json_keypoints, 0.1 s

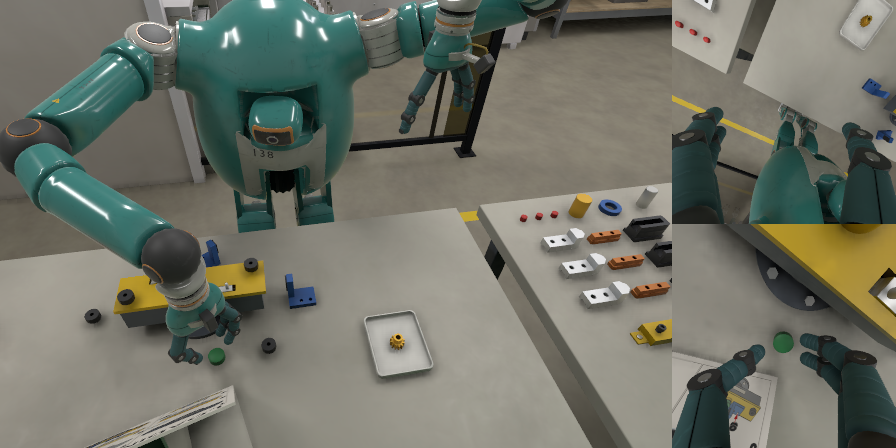R 540 -173 895, -2 3 -100, -59 81 4, 38, tips 0 -30 146, 12 25 147, -12 26 146. L 300 270 1152, 1 0 -100, 42 -91 1, 126, tips 0 75 145, 12 -74 147, -12 -74 147. Base. Camera 939 -50 1548, -69 15 -70, 20 98 2
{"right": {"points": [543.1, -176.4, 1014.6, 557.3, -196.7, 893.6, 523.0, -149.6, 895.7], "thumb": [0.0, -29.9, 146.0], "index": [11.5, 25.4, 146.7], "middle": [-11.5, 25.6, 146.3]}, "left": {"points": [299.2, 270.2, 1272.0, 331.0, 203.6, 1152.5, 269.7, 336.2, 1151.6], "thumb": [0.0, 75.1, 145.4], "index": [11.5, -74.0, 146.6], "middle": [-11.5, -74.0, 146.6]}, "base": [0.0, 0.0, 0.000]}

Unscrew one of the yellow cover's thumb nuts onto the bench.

{"right": {"points": [524.7, -163.4, 1065.2, 535.8, -181.9, 944.4, 507.7, -138.9, 946.2], "thumb": [0.0, -23.7, 144.3], "index": [11.5, 21.8, 146.0], "middle": [-11.5, 23.0, 145.8]}, "left": {"points": [298.7, 270.6, 1271.9, 330.6, 204.0, 1152.4, 269.2, 336.6, 1151.4]}, "base": [-0.1, 0.0, 0.000]}
